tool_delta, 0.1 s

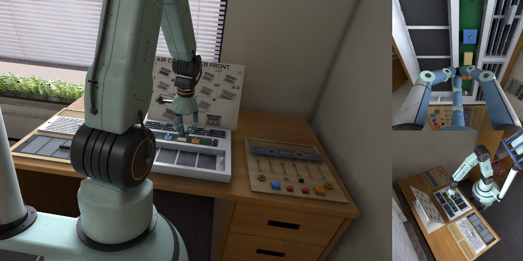R -11 467 714, 0 100 1, 60 -1 80, 10, tips 0 -13 146, 12 6 146, -11 6 147. Base. Camera 562, 4 54 84, 100 -7 0

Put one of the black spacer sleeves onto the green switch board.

R558484500500501500490t500505498i494496497m507496496 B500500500
